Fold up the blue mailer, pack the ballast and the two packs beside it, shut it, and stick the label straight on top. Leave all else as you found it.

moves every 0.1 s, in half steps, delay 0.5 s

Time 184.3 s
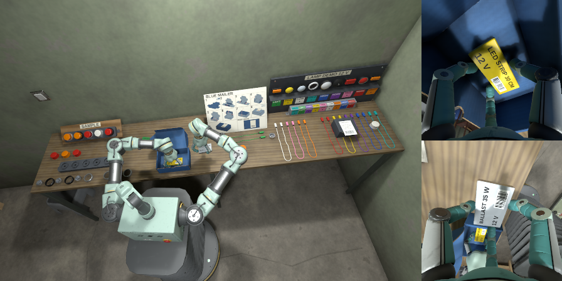C557 R453813436501600500480500402061t500460646i535519646m469518646e506766392 L400844430500600500493500600068t500546647i533478646m467478646e331774421

Li501500500m499500500
L497484497
L497466497
Rm501501499 L497438497
L496416498
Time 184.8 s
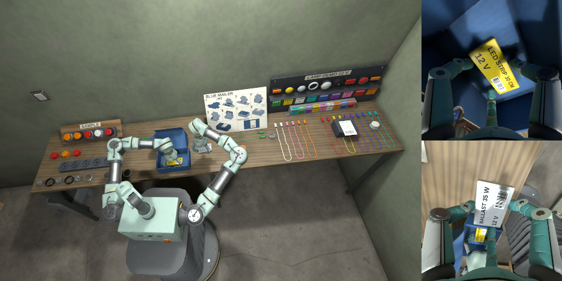C557 R453813436501600500480500402061t500460646i535519646m469518646e506766392 L400844430500600500493500600075t500546646i539477646m461477647e331774421

L490404498
R495496497t501512497i486487495m503499499 L481402495
R464506488t501513497m504498499 L452416485
R424520476 L416434472t500502500i502499500m497498500
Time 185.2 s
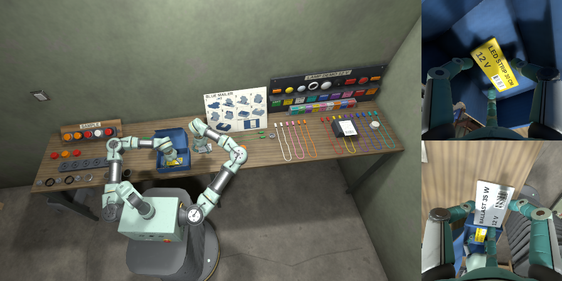C557 R453814436501600500480500402061t500460646i535519646m469518646e506766392 L400840430500600500493500600076t500547646i540477647m461477647e331771420

R388528469t501511498i488488496m503498500 L367460471t500503500i503498500m496498500
R370530469 L324480479t500502500i502499500m498499500
R362522475m502499500 L305496490t500505500i505497500m495497500
R361516483t501510498i489488497m501499500 L308502497
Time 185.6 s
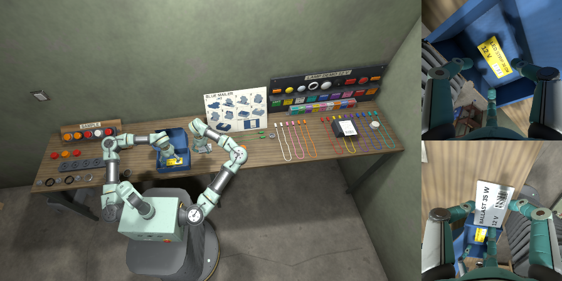C557 R452814435500600500480500402061t500461646i535519646m469518646e506766392 L397825429500600500493500600076t500547646i540477647m461477647e328761417

R360510492t501509498i490489497 L332504504m497498500
R361506496i491490497m499500500 L361502512
R366516500t500508498 L404504521500492500500
R377532504i491491497 L443504531498482501500
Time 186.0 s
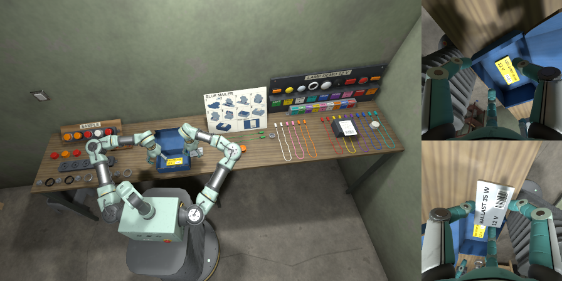C557 R432819431501600500480500402061t500461647i535519646m469518646e495769401 L372820426500600501493499600083t500550646i543475647m457475647e304759408

R408556504t500509498i489491497m507496498 L472506551498468501500
R444578504t500511497i487490496m508496497 L489506573500454503500
R474582500i488488496m505497498 L498510599501444502500
R492574499t500509498i490489497m503499499 L501512622501440502500
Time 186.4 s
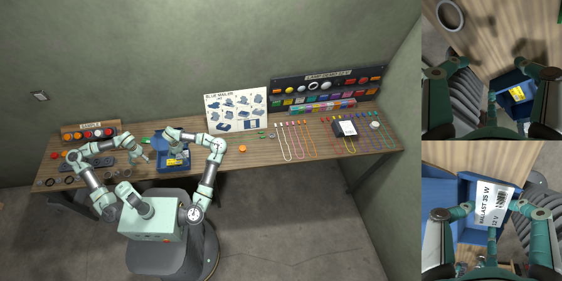C557 R409821430501600500480500402061t500461647i535519646m468518646e476769411 L347821427501600500492500600090t500553646i546474647m454474647e283762397

R499554498501500502500 L500514644501440502500
R500536497t500510498i488488496m504498499 L500514659501442502500
R502518496t500511497i487488495m504497499 L502514652503448500500
Ri487489496 L502512634503458500500
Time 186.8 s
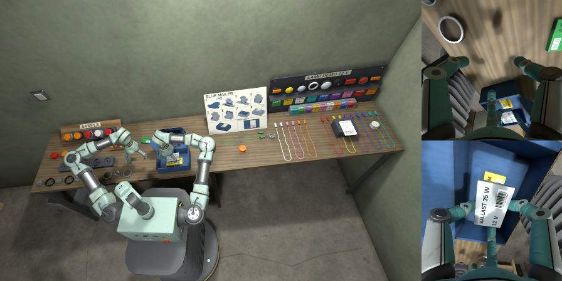C557 R396832431501600500480500402060t500461646i535520646m470517645e464777415 L343822438500600499470501595090t500553646i546473647m454474647e285764399

R503500497t501510498i489489497 L505510614503466500500
Ri488489496 L506506603503470500500
L505506580503476500500
Rt501511498i487488496 L505502547
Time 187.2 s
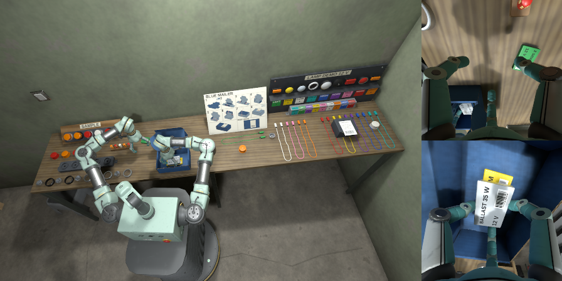C557 R396840431501600500480500402060t500461646i535519646m470518645e464782416 L342825464500600499440501580090t500553646i546473647m454474647e298766409

hold
Ri489489496
Rt501510498i490489497m503498500
hold
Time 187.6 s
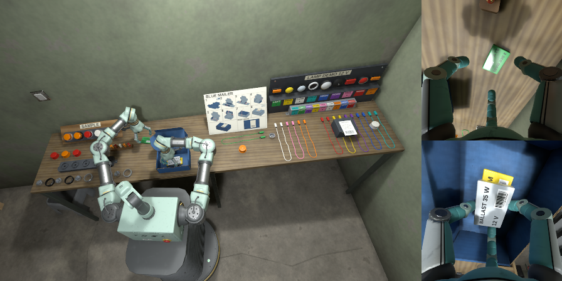C557 R396841431501600500480500402060t500461646i535520646m470517645e464783416 L343827482500600499426501568090t500553646i546473647m454474647e315770417

Rt500509498i491490497m502499500
hold
R503498497t500508498i492491497e501514502 L503498495
R506498498i492491498m501500500e503510500 L505498493
